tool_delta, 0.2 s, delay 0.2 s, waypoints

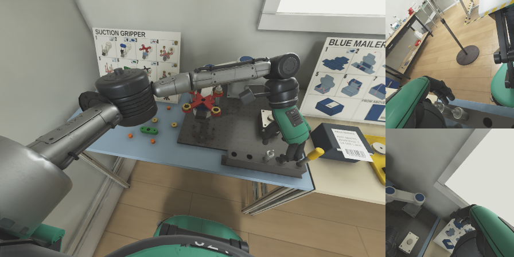R 289 -17 289, 1 100 0, 19 0 98, 96, tips 15 -12 123, 21 106 124, 4 106 125, -13 107 122, -28 104 102. L 225 372 203, 0 100 0, -48 0 88, 42, tips 15 -18 125, 24 -75 125, 6 -75 125, -10 -41 66, -22 -39 59. Base. Head 11 45. Camera 481, -2 80 60, 100 3 0

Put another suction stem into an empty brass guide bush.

R500500500500501500500 L500499520500500500483t500491500i500508500m500509500r500500500l500500500 B500500500
